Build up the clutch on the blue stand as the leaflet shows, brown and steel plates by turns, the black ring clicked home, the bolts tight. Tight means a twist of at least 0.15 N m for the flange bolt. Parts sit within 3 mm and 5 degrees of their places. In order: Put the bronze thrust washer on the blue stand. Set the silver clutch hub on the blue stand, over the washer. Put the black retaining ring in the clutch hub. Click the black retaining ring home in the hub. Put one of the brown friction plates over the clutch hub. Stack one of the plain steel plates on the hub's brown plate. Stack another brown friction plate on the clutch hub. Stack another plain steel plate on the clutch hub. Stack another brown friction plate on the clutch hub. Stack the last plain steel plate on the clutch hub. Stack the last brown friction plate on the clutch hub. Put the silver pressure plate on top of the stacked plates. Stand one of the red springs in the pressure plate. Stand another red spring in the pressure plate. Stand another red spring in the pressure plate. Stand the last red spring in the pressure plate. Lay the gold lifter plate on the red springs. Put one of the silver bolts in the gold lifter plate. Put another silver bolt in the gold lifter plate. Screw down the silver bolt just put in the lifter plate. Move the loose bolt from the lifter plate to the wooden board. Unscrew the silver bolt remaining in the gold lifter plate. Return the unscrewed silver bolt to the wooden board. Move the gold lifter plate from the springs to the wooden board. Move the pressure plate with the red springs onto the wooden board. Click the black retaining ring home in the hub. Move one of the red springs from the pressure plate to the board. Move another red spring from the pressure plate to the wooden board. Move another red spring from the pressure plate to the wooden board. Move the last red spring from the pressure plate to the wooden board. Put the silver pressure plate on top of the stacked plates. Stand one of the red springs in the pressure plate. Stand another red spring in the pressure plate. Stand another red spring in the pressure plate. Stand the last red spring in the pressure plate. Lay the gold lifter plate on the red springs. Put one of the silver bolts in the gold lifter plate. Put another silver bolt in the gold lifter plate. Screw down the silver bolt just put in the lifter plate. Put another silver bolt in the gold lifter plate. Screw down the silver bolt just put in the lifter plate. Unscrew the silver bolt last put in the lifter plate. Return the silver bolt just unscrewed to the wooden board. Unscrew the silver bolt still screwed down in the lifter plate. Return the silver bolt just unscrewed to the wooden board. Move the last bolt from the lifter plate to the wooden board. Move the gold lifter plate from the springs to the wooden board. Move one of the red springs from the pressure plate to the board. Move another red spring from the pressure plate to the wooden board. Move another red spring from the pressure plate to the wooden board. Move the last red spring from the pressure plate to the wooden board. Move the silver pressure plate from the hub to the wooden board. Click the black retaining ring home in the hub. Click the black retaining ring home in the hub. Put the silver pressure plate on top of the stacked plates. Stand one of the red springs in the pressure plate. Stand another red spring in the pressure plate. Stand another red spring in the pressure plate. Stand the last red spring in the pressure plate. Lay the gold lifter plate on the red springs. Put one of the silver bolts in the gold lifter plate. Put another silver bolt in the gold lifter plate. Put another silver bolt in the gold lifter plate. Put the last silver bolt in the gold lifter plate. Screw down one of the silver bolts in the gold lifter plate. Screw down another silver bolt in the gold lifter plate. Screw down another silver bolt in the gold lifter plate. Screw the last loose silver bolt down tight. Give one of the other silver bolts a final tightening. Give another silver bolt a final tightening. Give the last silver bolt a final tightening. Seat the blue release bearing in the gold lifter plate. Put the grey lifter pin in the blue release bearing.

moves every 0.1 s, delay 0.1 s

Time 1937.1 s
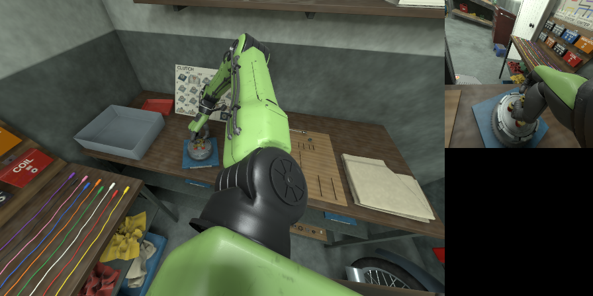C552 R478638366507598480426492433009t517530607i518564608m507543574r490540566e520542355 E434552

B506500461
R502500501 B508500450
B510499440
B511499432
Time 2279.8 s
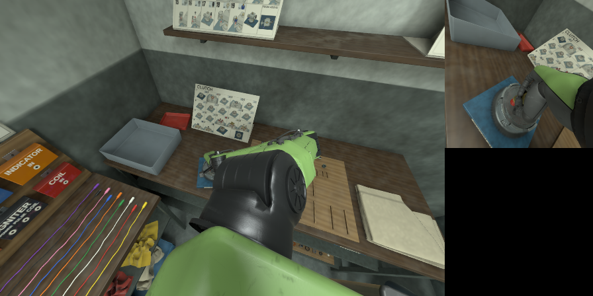C552 R488669348499600503461497592001t518535606i519556608m507544563r490542556e568594324 E434552

Rt500499500
Ri499503500m500499504r500499504
Rt500501500m500500506r500498506
Rm500500506r500498506
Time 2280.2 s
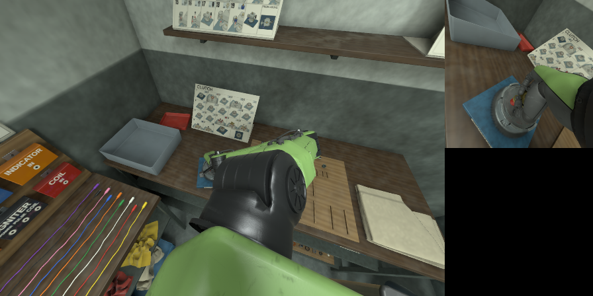C552 R488669348499600503461497592004t518533606i519561608m507544565r490541558e568594323 E434552

Rm500500506r500499506
Rm500500505
Rm500500504r500500503
hold
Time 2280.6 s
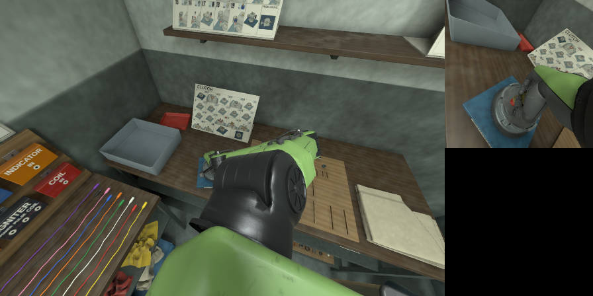C552 R488669348499600503461497592005t517533606i518561608m507544572r490540565e568594323 E434552

R500499500500497500500
R499500500500490500500
R499500500500486500500
R500501500499485500500
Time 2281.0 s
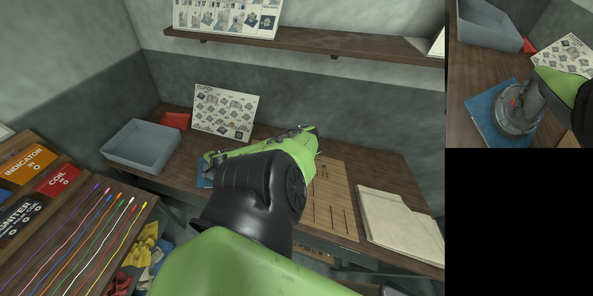C552 R487669348499600503452497588005t517532607i518561608m507544574r490540566e568591326 E434552

R500501500499484499500
R499500499499484499500
R499500499499484499500
R500500500499484498500
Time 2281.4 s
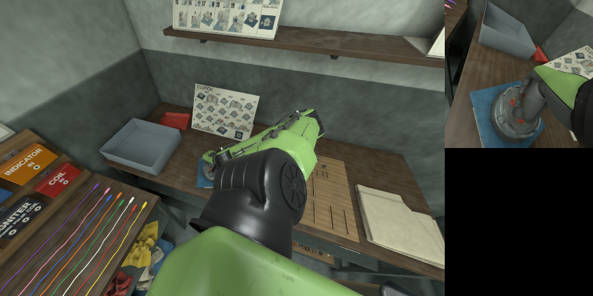C552 R487669348499600501433499574005t517532607i518561608m507544574r490540566e567581333 E434552

R500500500499484497500
R500500500499485497500
R499500500500485497500
R499499499500484497500
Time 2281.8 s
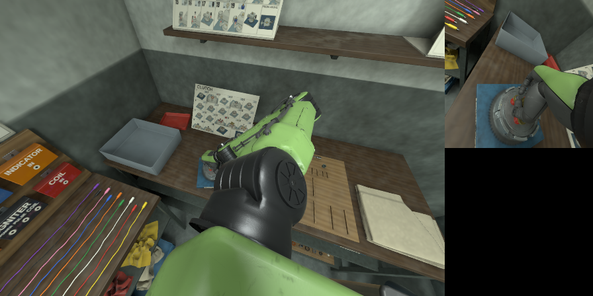C552 R488669348503600500417502556005t517532607i518561608m507544574r490540566e562572340 E434552

R499499499500484497500
R500500500500485497500
R500500500500488497500
hold
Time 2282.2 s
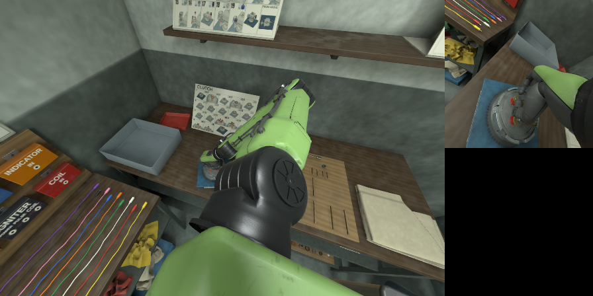C552 R487669348507600502407506536005t517532607i518561608m507544574r490540566e556565345 E434552

hold
hold
Rt500505500i500494500
hold
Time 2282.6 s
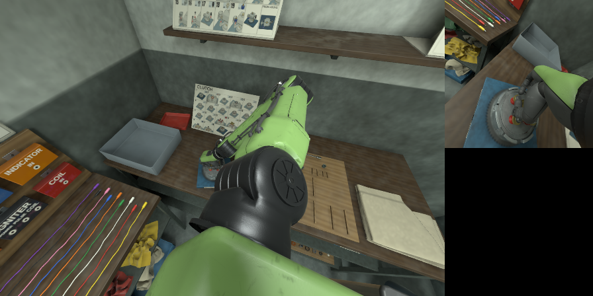C552 R487669348508600502406507533005t517533607i518561608m507544574r490540566e554563346 E434552

Ri501494500
Rt500498499i500499499
Rt501501498i501496497
Rt501502498m500500498r500501498
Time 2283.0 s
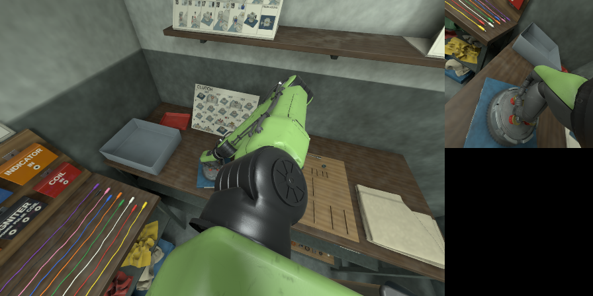C552 R487669348508600502406507533001t517535606i518557609m507544574r490540566e554563346 E434552

Rt500503498i501495497m500500497r500500497
Rt500504498i501494497m500500497
R500500500500503501500t500505498m500500497r500500497
R500500500500510502500i501493497m500500497r500500497
R501500500500515503500t500506497i501492496m500500497
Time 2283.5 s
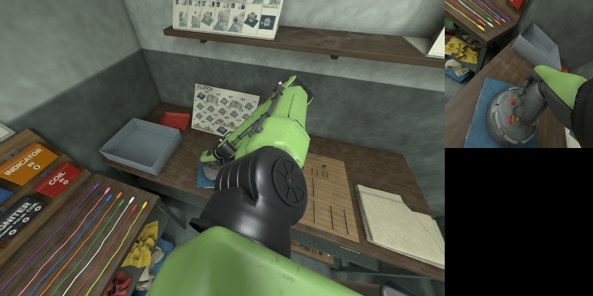C552 R487669348507600502406506535000t518535606i519556608m507544570r490540562e555564346 E434552

R501500500500517503500t501507497m500500497r500500497
R501500500500517503500t501508497i502491495m500500497
R500500500500516503500
R500500500501516503500m500500497r500501498
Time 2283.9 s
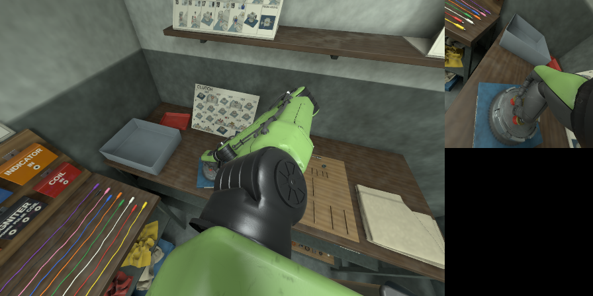C552 R487669348503600500417503556000t518535606i518556608m507544566r490540559e561570341 E434552

R500500499501517503500
R500500500501517502500
R500500500501516502500m500501499r500501499
R500500500501516501500
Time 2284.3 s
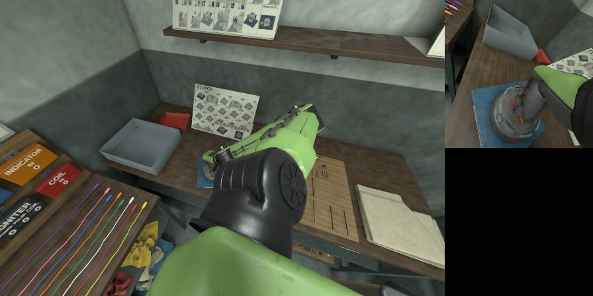C552 R487669348499600501433499575000t518535606i519556609m507544564r490541557e566580334 E434552

R500500500501516501500
R501499500501516500500
R501499500500517500500
R500500500500513500500
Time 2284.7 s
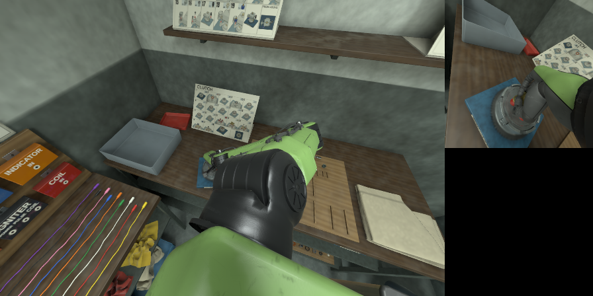C552 R488669348499600503453497588000t518536606i519556609m507545563r490542556e568590326 E434552

R500499500
hold
R500499500500500500500
hold
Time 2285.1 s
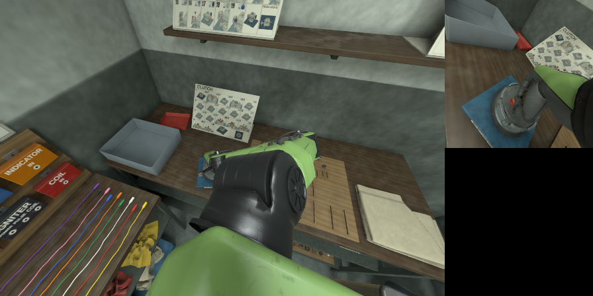C552 R488669348499600503464497593000t519536606i519556609m507545563r490542556e568595323 E434552

hold
R500500500t500503498i501495497
Rt500500499i500499500
Rt500498500i500502500
Rt500497501i500503500
Rt500496500i499505500
Rt500499500i499505499m500499504r500499503
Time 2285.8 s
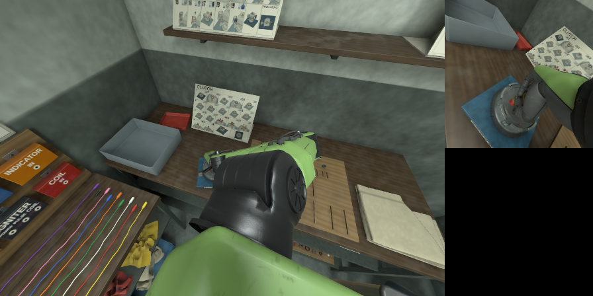C552 R488669348499600503464497593002t518534606i519557609m507545563r490542556e568595323 E434552

Rt499500500m500499506r500499505
Rm500500506r500499505
Rm499500506r500499506
Ri500499500m499500505r500499505
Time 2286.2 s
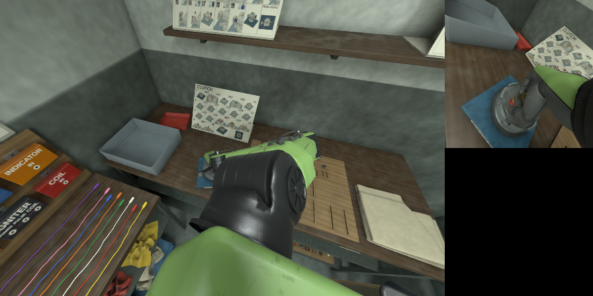C552 R488669348499600503464497593005t518533606i518562608m507544568r490541561e568595323 E434552

Rm500499504
Rm500500502
Rm500500501r500500501
R499500500500496500500m500500501
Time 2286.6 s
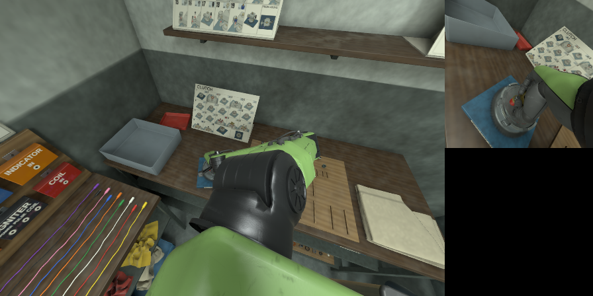C552 R488669348499600503464497593005t518533607i518561608m506543574r490540566e568595323 E434552

R499500500500490500500
R499500500500485500500
R499501499499483500500
R499501499499482500500
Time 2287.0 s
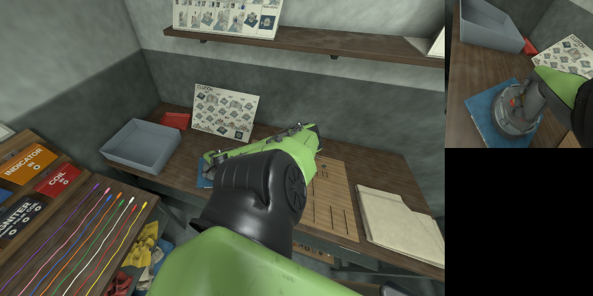C552 R487669348498600503449497586004t518533607i518561608m506543574r490540566e568590327 E434552

R499500499499483499500
R499500499499483498500
R500500500499483498500
R500500500499483497500
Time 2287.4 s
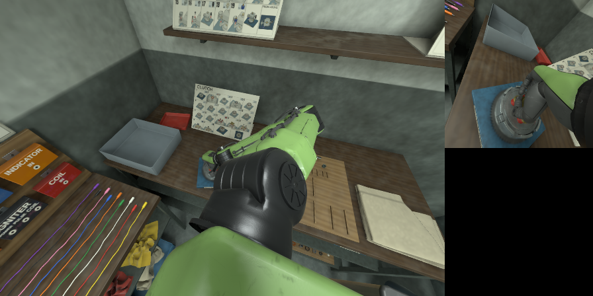C552 R487669348500600501429499570004t518533607i518561608m506543574r490540566e566579334 E434552

R500500500499483497500
R499500500500483497500
R499500499500483497500
R500500499500483497500
